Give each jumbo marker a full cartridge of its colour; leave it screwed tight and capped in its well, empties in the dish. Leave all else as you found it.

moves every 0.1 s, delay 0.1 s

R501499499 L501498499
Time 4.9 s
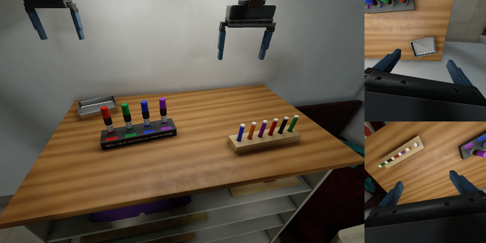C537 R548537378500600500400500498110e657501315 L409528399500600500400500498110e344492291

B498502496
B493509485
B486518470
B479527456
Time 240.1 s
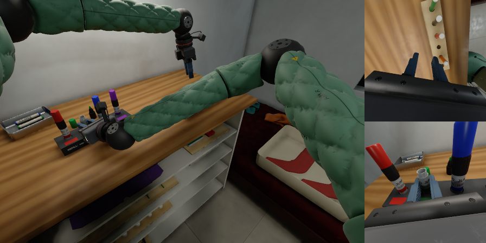C537 R413595375416517551552500585020e573535363 L517574437516599504526499404032e411505348

L556500517499506509500e585518518
L553505516499506509500e584523513
L546510514500505508500e576527509
L530515508500504505500e553526506
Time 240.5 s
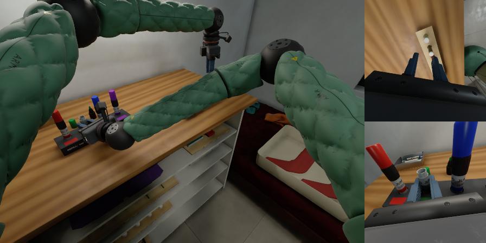C537 R412595375416517551552500585020e572535363 L542576445502600500516499401032e451511355

L512513504
L501508501
hold
hold
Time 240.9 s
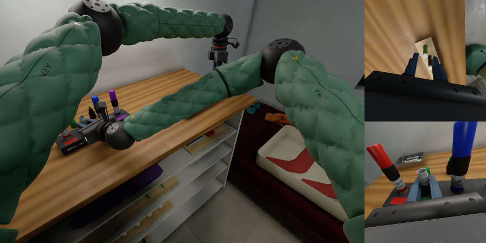C537 R413595375416517551552500585020e572535363 L546580446500600500515500401032e456514356

hold
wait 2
L499499499
hold
L499499498
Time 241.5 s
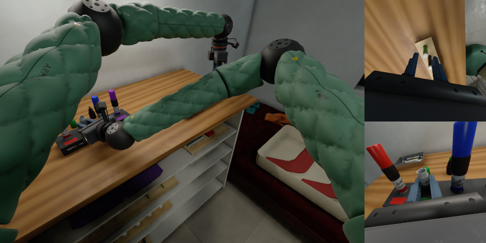C537 R412595375416517551552500585020e572535363 L545580446500600500515500401032e456514356

L499498498
hold
L501498500
L507499505
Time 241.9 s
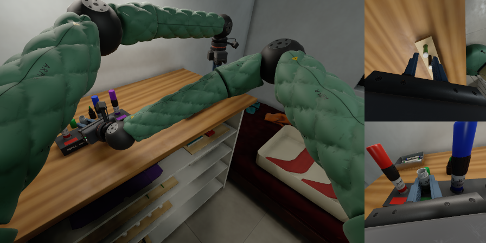C537 R412595375416517551552500585020e572535363 L545580446500600500515500401032e456513356

L514499511
L518499515
L517498515
L510499508
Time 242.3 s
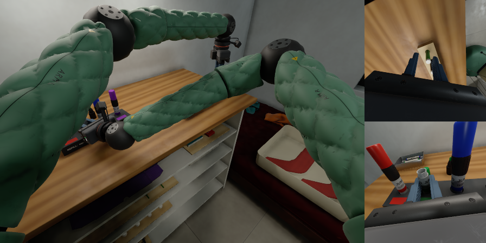C537 R412595375416517551552500585020e572535363 L551580452500600500515500401032e468520356

L503498502
hold
hold
hold
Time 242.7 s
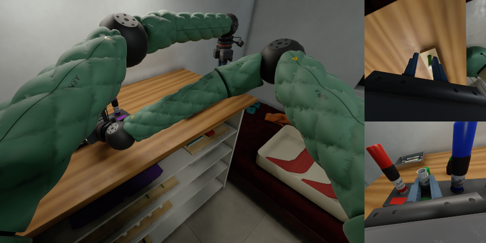C537 R412595375416517551552500585020e572535363 L553580453500600500515500401032e470520356

hold
L492498491
L484498484500500501500
L479497481e474493502
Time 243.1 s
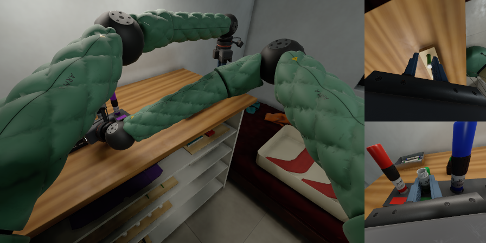C537 R412595375416517551552500585020e572535363 L550580450500600500515500401032e464518356

L482498482500500500500e477494501
L488499488
hold
hold
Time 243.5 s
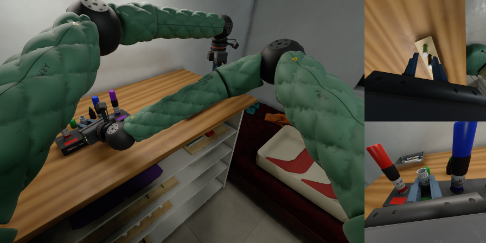C537 R413596375416517551552500585020e572535364 L545581446500600500515500401032e455513356

hold
L500504499
L500511499
L501515500
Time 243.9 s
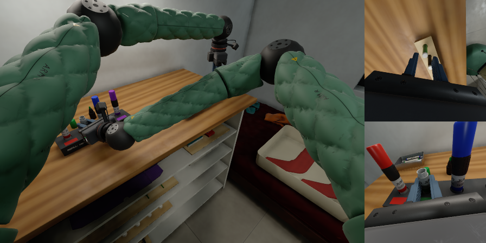C537 R413596375416517551552500585020e572535364 L545582446500600500515500401032e455514356

L501513500
L500508499
L500502499
hold
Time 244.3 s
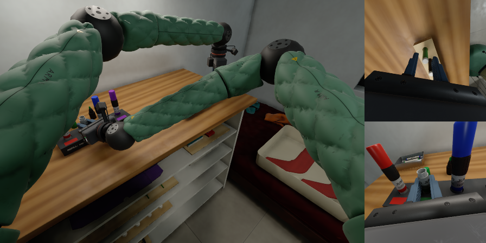C537 R413596375416517551552500585020e572535363 L545588446500600500515500401032e455517357

hold
L499499499500500500475
hold
hold
L500498498
